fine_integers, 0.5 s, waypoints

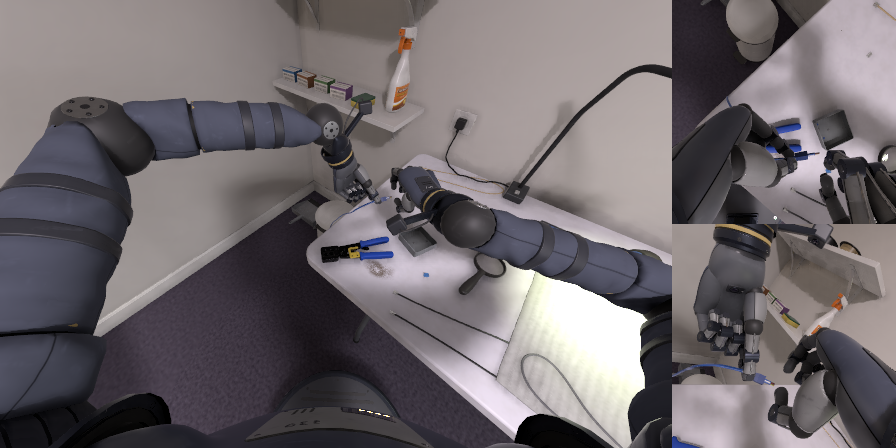R 541 -123 952, 52 15 -84, 82 21 54, 9, tips 17 29 107, 18 64 108, 6 43 74, -10 40 66, -21 39 59. L 539 -77 936, -40 -70 -59, -64 -25 73, 0, tips 17 -41 124, 18 -54 126, 6 -45 62, -10 -43 56, -22 -42 51. Base. Head 2 50. Camera 128 3 1322, 65 3 -76, 4 -100 0
54099,-12269,95235,16702,21617,6440,934,1737,2946,10656,1750,6410,10832,624,4349,7398,-998,4022,6631,-2097,3893,5935,53906,-7726,93636,19537,-10157,-386,0,1662,-4109,12446,1782,-5354,12566,635,-4550,6225,-1004,-4312,5561,-2184,-4169,5117,0,0,0,415,8652

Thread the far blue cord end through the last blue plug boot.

55272,-15214,96204,19929,23524,4663,988,1734,2957,10736,1744,6372,10825,617,4394,7367,-1006,4020,6548,-2062,3896,5952,53902,-7680,93649,19473,-10230,-511,0,1788,-5068,12122,1833,-4325,12172,634,-4551,6215,-1018,-4342,5541,-2143,-4167,5115,0,-1,5,410,8653
